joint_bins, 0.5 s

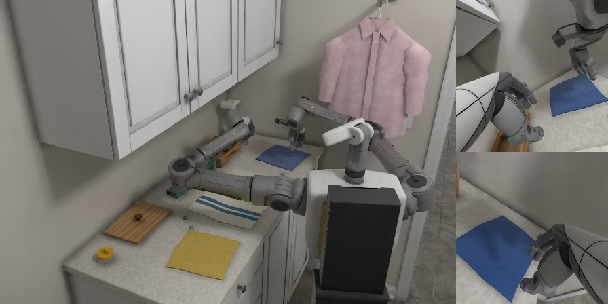R joints 99 9 -62 55 -127 92 -96, 691 182 115, 3 9 -100, 94 -34 0, 44, tips 14 21 134, 24 81 135, 6 81 135, -11 82 131. L joints 22 90 -4 127 70 -54 40, 598 396 198, 32 -12 -94, -92 20 -34, 44, tips 14 -20 134, 25 -81 136, 6 -81 135, -11 -82 131. Torso joints 634. Base. Camera -1260 276 1061, 89 10 -45, 11 -99 -1

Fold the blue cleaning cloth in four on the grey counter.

113 120 119 93 118 99 124 108 128 128 128 128 128 128 128 128 128 128 128 128 165 74 78 84 114 161 76 110 128 128 128 128 128 128 128 128 128 128 128 128 128 128 128 128
